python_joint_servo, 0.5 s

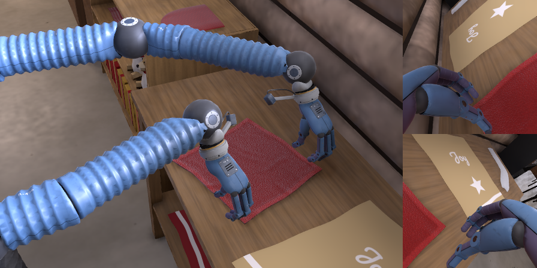R joints 101 -8 -86 55 -122 92 -95, 887 257 881, -10 4 -99, 91 -41 -10, 48, tips 15 5 144, 23 69 142, 6 68 142, -10 68 137. L joints 104 40 -93 44 106 -63 -26, 1014 517 875, -9 3 -100, -89 45 10, 45, tips 15 -9 144, 23 -69 142, 6 -68 142, -10 -68 137. Torso joints 223. Camera 1100 -407 1710, -29 69 -66, 92 39 0
right.servo_j([1.764, -0.142, -1.493, 0.955, -2.134, 1.612, -1.650])
right.gripper.move(0.048)
right.move_thumb(0.015, 0.005, 0.144)
right.move_index(0.023, 0.069, 0.142)
right.move_middle(0.006, 0.068, 0.142)
right.move_ring(-0.010, 0.068, 0.137)
left.servo_j([1.811, 0.701, -1.626, 0.763, 1.853, -1.107, -0.455])
left.gripper.move(0.045)
left.move_thumb(0.015, -0.009, 0.144)
left.move_index(0.023, -0.069, 0.142)
left.move_middle(0.006, -0.068, 0.142)
left.move_ring(-0.010, -0.068, 0.137)
torso.move(0.223)

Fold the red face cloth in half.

right.servo_j([1.754, -0.273, -1.508, 0.720, -2.141, 1.551, -1.688])
right.gripper.move(0.037)
right.move_thumb(0.015, 0.014, 0.144)
right.move_index(0.023, 0.066, 0.142)
right.move_middle(0.006, 0.066, 0.142)
right.move_ring(-0.010, 0.067, 0.137)
left.servo_j([1.779, 0.596, -1.587, 0.518, 1.879, -1.145, -0.604])
left.gripper.move(0.034)
left.move_thumb(0.015, -0.016, 0.144)
left.move_index(0.023, -0.066, 0.142)
left.move_middle(0.006, -0.066, 0.142)
left.move_ring(-0.010, -0.067, 0.137)
